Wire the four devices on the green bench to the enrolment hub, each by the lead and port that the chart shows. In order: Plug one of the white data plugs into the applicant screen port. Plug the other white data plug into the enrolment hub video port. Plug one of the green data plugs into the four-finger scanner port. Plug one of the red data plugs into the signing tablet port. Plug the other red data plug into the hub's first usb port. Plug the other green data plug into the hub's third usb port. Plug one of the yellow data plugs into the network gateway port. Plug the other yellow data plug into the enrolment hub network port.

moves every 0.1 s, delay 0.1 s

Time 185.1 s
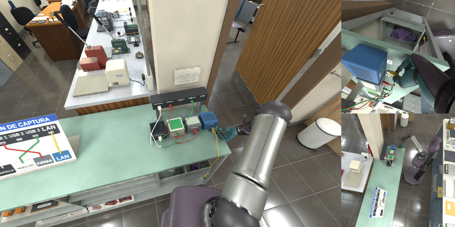C551 R571701376402508518507600496001t516536624i516558625m506545563r490544555l478542551e585597326

hold
hold
hold
hold
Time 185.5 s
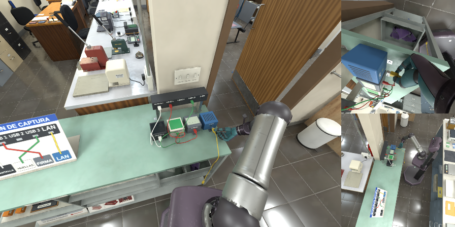C551 R571701376402508518507600496001t515535624i516557625m506545563r490544555l478542551e585597326

hold
hold
hold
hold
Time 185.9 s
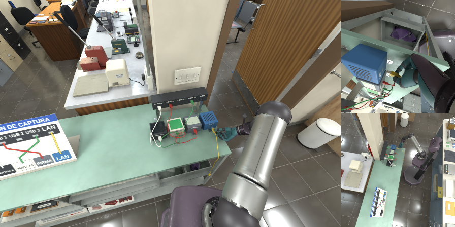C551 R571701376402508518507600496001t515535624i516557625m506545563r490544555l478542551e585597326

hold
hold
hold
hold
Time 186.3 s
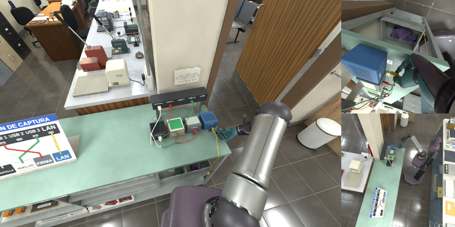C551 R571701376402508518507600496001t515535624i516557625m506545563r490544555l478542551e585597326

hold
hold
hold
Rt503517494i503483493
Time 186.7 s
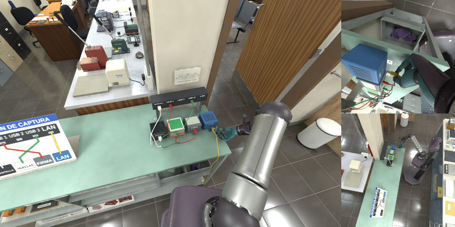C551 R571701376402508518507600496001t515535624i516557625m506545563r490544555l478542551e585597326

hold
hold
hold
hold
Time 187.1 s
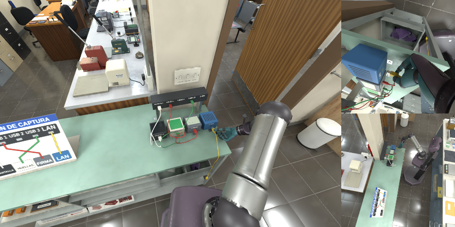C551 R571701376402508518507600496001t515535624i516557625m506545563r490544555l478542551e585597326

hold
hold
hold
hold
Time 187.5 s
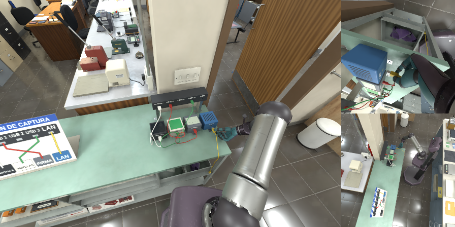C551 R571701376402508518507600496001t515535624i516557625m506545563r490544555l478542551e585597326

hold
hold
hold
hold
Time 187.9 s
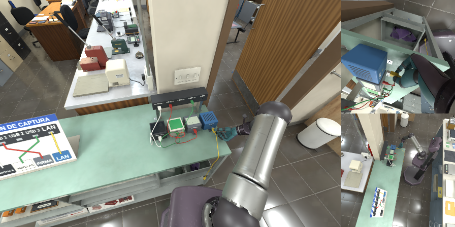C551 R571701376402508518507600496001t515535624i516557625m506545563r490544555l478542551e585597326

hold
hold
hold
hold
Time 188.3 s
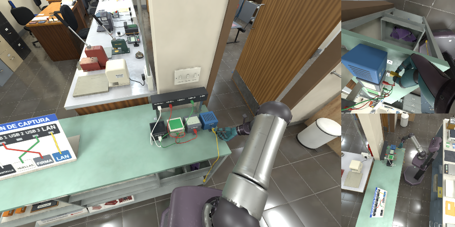C551 R571701376402508518507600496001t515535624i516557625m506545563r490544555l478542551e585597326

hold
hold
hold
hold
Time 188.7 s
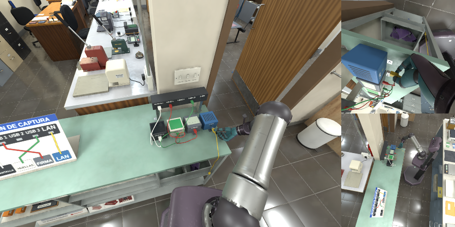C551 R571701376402508518507600496001t515535624i516557625m506545563r490544555l478542551e585597326

hold
hold
hold
hold
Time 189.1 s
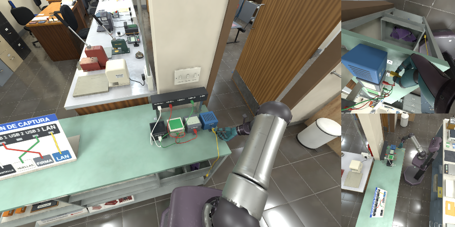C551 R571701376402508518507600496001t515535624i516557625m506545563r490544555l478542551e585597326

hold
hold
hold
hold
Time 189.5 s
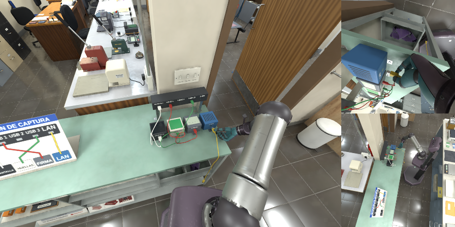C551 R571701376402508518507600496001t515535624i516557625m506545563r490544555l478542551e585597326

hold
hold
hold
hold
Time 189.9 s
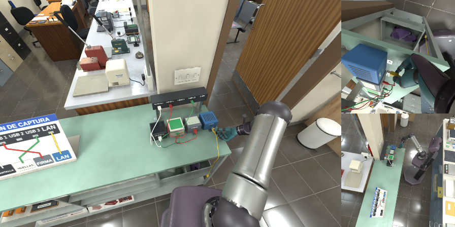C551 R571701376402508518507600496001t515535624i516557625m506545563r490544555l478542551e585597326

hold
hold
hold
hold
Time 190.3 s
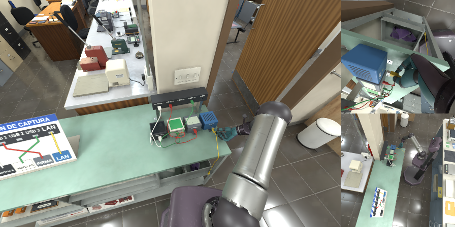C551 R571701376402508518507600496001t515535624i516557625m506545563r490544555l478542551e585597326

hold
hold
hold
hold
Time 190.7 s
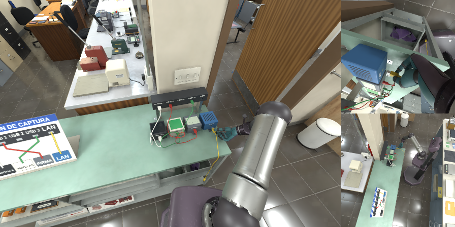C551 R571701376402508518507600496001t515535624i516557625m506545563r490544555l478542551e585597326

hold
R498493489
R498485478
R497476465
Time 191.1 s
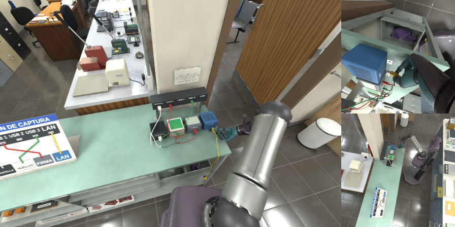C551 R571701375402508518507600496001t515535624i516557625m506545563r490544555l478542551e585596326

R495469458500499500500
R489462455500497500500
R482456457500495500500t503519493i503482493
R473450462500493500500t503523491i504478490r500499500
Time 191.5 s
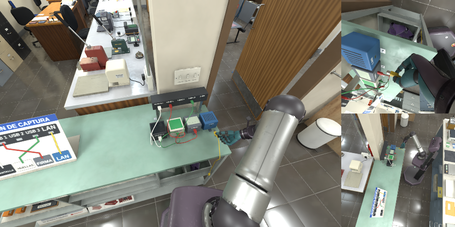C551 R569690361402508517507600496001t515535624i516557625m506545563r490544555l478542551e583579319

R466445467500492500500t504526489i505475488
R462442471500490500500t504529487i505472486
R460442472500489501500t505532485i506469483
R460442473500489501500t506535483i507466481
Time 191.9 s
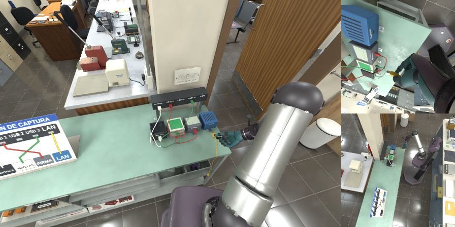C551 R559674351401508510508600497000t515536624i516557625m506545563r490543556l478542551e575565313

R460442473500489501500
R460441473500490500500
R459442473500490500500
R458442474500490500500
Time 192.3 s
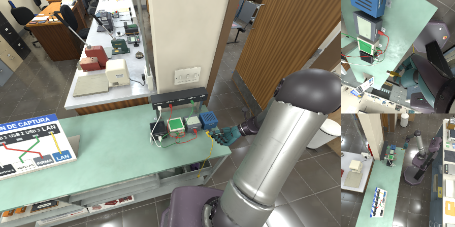C551 R546654341400508498508600498000t515536624i516557625m506545563r490543556l478542551e563549301

R458443475500490501500
R457443477500490501500
R455444479500491501500
R453444482500491501500
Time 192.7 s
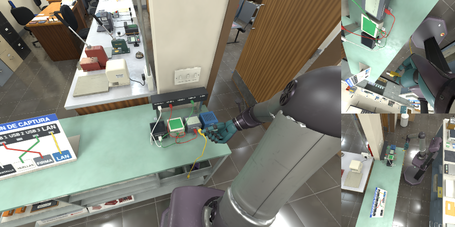C551 R532635332401508487508600499000t515536624i516557625m506545563r490543556l478542551e551538283

R451445483500492501500
R450446485500493501500
R450446486500493500500
R450446487500493500500
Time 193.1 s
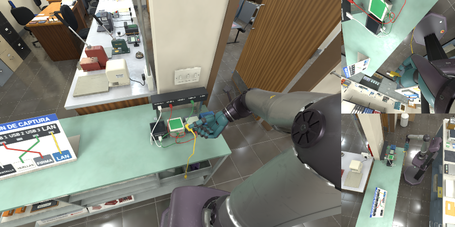C551 R515616326403508477508600500000t515536624i516557625m506545563r490543556l478542551e543534265

R449446487500493501500
R449447487500494501500
R449447487500494501500
R449446487500494501500
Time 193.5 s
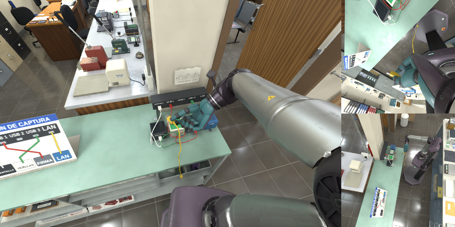C551 R498598322405508470509600500000t515536624i516557625m506545563r490543556l478542551e540533252

R449446488500493501500
R448448489499493501500
R447450493500494501500
R446456499500495501500
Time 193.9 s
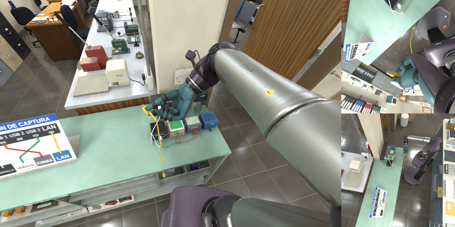C551 R480579317408508463509600501000t515536624i516557625m506545563r490543556l478542551e540533247

R447462507500496501500
R448471515
R451479522500498501500
R453487528
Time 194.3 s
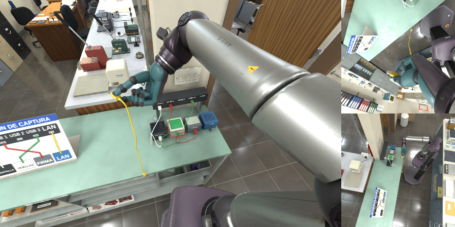C551 R461566318410508458508600501000t515536624i516557625m506545563r490543556l478542551e541533255

R455492532
R456496534
R457497535
R457498536
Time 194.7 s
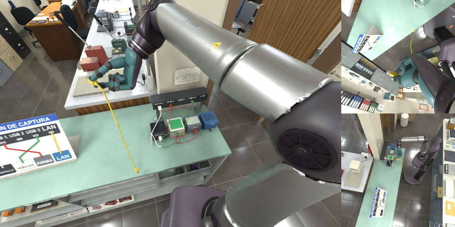C551 R445562328410508456508600501000t515536624i516557625m506545563r490543556l478542551e537535273

R458499536
R459502535
R463506532
R473515526
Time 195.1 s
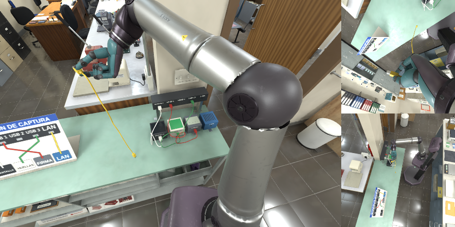C551 R430562341410508456508600502000t515536624i516557625m506545563r490543556l478542551e529541291

R484524518
R497530509t506532484i507469483
R505533503t505524490i505476489m500501499r500501499l500500499
R512534499500500500500t504516494i503484493
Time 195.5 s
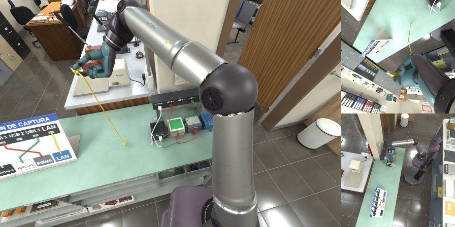C551 R422569348410508456508600501000t515536624i516557625m506545563r490543556l478542551e524547299

R516534498t503516494
R520535497
R524537497i503483494m500499500l500500501
R529537496
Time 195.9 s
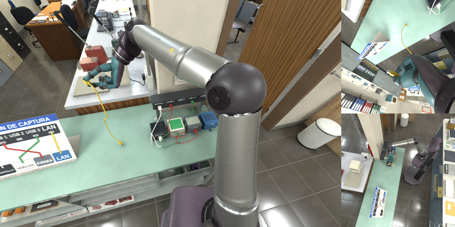C551 R427581349410507456508600501001t517536624i516558625m506546562r490544555l478542550e527545298

R532536496t502518494i503481493r500500501
R534535496t502521492i504477490m500500501l501500500
R533533496t503525490i505474488
R528528497t503528487i506471485e513498499
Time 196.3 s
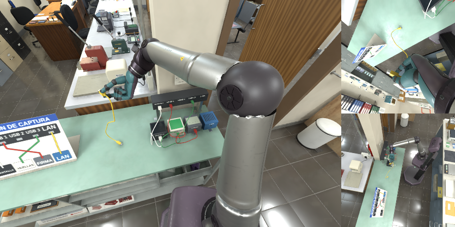C551 R437594348410507456508600501001t516536624i516558626m507545562r490544556l478542551e531544296

R522521497t504532485i507468483
R514513497t503528488i506472486
Rt502521492i504478490m500500499r500500499
Rt501516494i503483493
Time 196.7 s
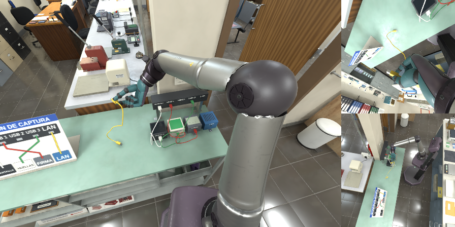C551 R444603348410507457508600501000t516536624i516557625m507545563r490544556l478542551e535543295

hold
hold
Rm500500501
hold
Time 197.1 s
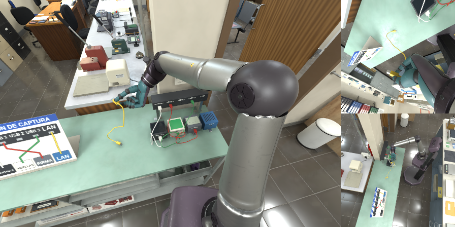C551 R445603348410508456508600501001t516535624i516558625m507545562r490543555l478542550e535543295

hold
R502499498
hold
hold
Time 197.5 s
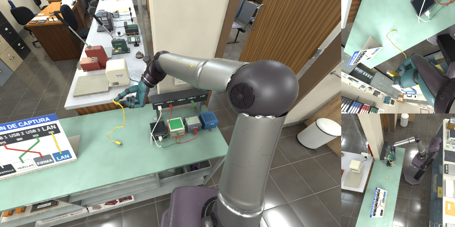C551 R445603348410508456508600501001t516535624i516558625m507545563r490543555l478542550e535543295

hold
hold
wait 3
R513506499500502500500
R527515499500505500500
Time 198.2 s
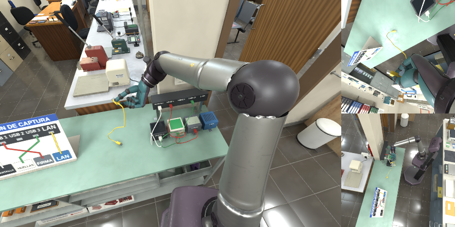C551 R445603347410508456508600501001t516535624i516558625m507545563r490543555l478542550e535543295

R545526499500508500500
R557534499500509500500
R565539499500510500500
R568542499500511500500
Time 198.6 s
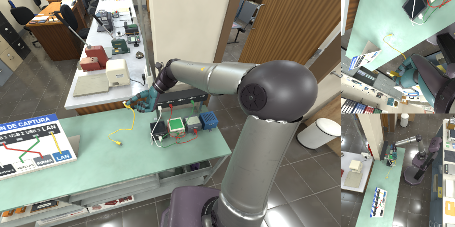C551 R457611348407508463508600501001t516535624i516558625m507545563r490543555l478542550e539541292

R569542498500512500500
R569543499500512500500
R569542500501511500500t501518494i504481492r499500500
R569542503501511500500t500516495i503482493
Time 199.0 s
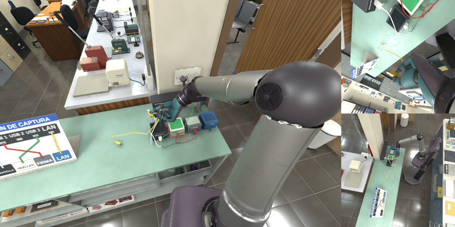C551 R480625349403507476507600499001t516535624i516558625m507545563r490543555l478542550e545540290

R569542505501510499500t501518494i502481492
R569542507501510499500
R569541508501509500500t504517494i503483493
R569541509502509500500
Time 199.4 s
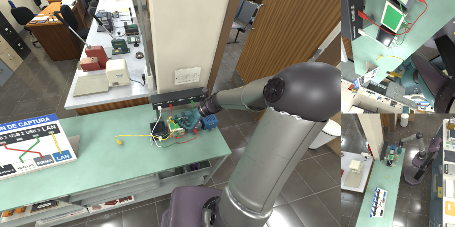C551 R503640352401507489508600499001t514535624i516557625m507545563r489543555l478542550e552543294

R569541510502510500500
R568541510502510500500
R568541510502510500500
R567542509502509500500
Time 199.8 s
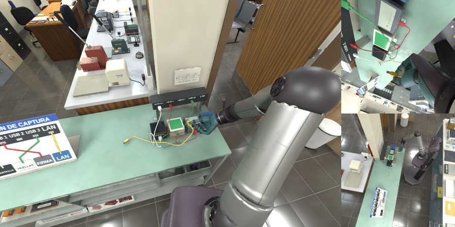C551 R526654356400507500507600501001t515535624i516557625m507545563r489543555l478542551e563551303

R563542509501508500500
R559543508501506499500
R552544508501504499500t504521492i504480491
R547545508t504519493i503482492
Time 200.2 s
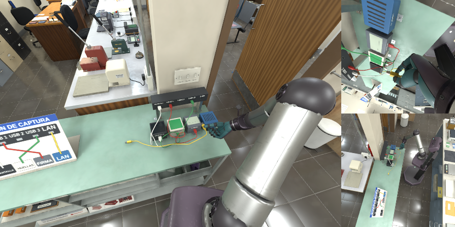C551 R548669360401507509507600501001t515535624i516557625m507545563r489543555l478542551e576563310

R543545508
R541545508500501500500t504517494i501483493
R537543509i503483494
R531540512e522546510
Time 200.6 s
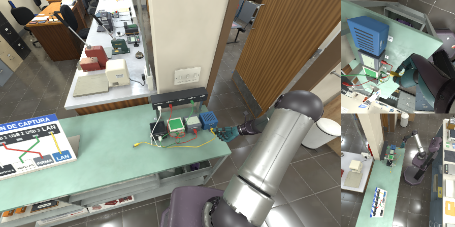C551 R564684364401507511507600502001t516535624i516557625m507545563r489543555l478542551e586578316

R519533517
R508526522t502519493i503481492
R499519525t502522491i504478490
R495514524t502517494i503483493
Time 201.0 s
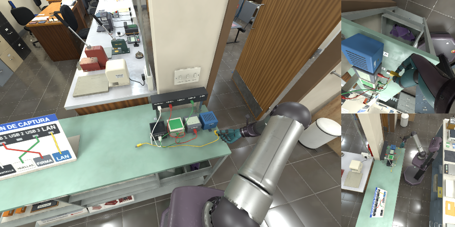C551 R572697369401506511507600502001t516535624i516558626m507545563r489543555l478542551e591592320

R495508516
hold
hold
hold
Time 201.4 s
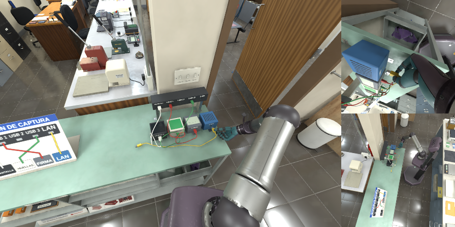C551 R571700376401507511507600502001t516535624i516558625m507545563r489543555l478542551e590598323

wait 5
R499500500
hold
hold
hold
R499499499
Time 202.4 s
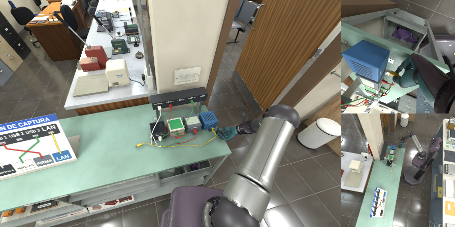C551 R570701376401507512507600502001t516535624i516558625m507545563r489543555l478542551e590598323

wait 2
R499501501499499500500
R499502503498498500500
R498503505497497500500
R498503506497497500500t501516494
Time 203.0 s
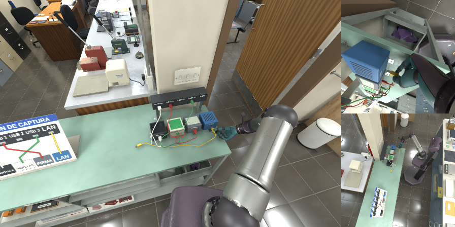C551 R570701377401507510507600500001t516535624i516558625m507545563r489543555l478542551e590599324

R498502506
R498501505
R498500504
R498499503
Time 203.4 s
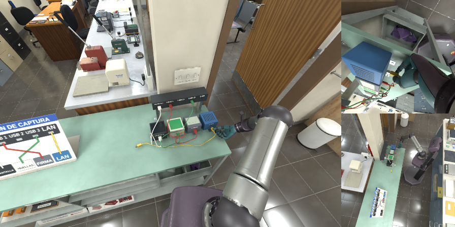C551 R570702379401507508507600498001t516535624i516557625m507545563r489543555l478542551e588601325

R499499502
R499499502
R500499501
R500499501
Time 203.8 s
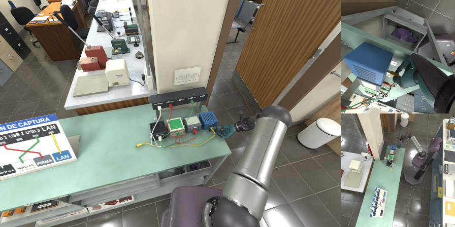C551 R569702380401507508507600498001t515535624i516557625m507545563r489543555l478542551e588602326

R500498501
R499499501
R498499503t502520493i504479491
R497499504t503524491i505476489
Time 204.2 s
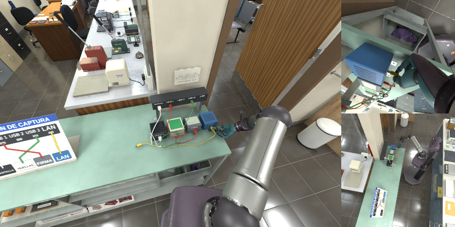C551 R570702380401507508507600498001t515535624i516557625m507545563r489543555l478542551e588602326

R497499504t504527489i506473487
Rt505530487i506470484
Rt506533484i507467481
R496498503t507534483i508465480
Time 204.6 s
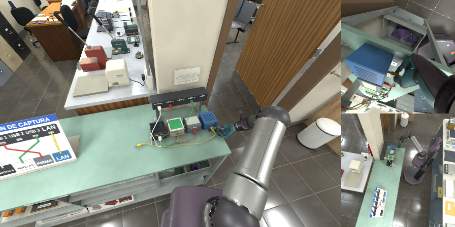C551 R570702381401507508507600498000t514536624i516557625m507545563r489543555l478542551e587603327

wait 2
R495498504
R494497505
R492496508t508535482i508464479
R491495511
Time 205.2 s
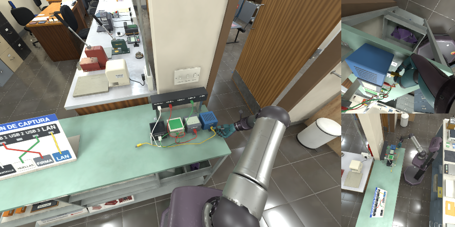C551 R569702381401508508507600498000t513537624i516557625m507545563r489543555l478542551e587603327

R490495513t507535482i508465480
R489495513
R489495513
hold
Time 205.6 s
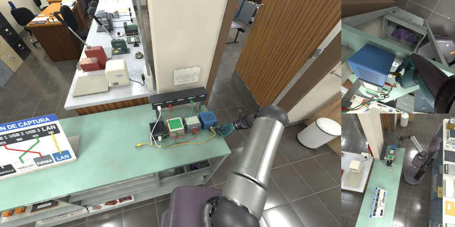C551 R569702383401508508508600497000t507539622i516559626m507545563r489543555l478542551e586603328

hold
R491494507t514528486i508461479
hold
hold
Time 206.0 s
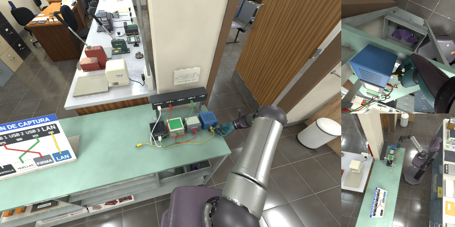C551 R568702384401508508508600497000t503548619i515564627m507545563r489543555l478542551e585604328

Rt515521489i508458478
hold
R495493504
R496493499
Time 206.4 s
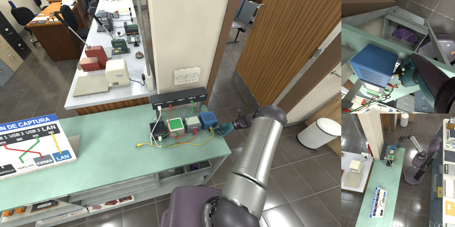C551 R568702384401508508508600497000t503549618i516564627m507545563r489543555l478542551e585604328

R498493494
R500494489
R503499483t518520492i504471485
R504500482t517506500i500501502m500500499
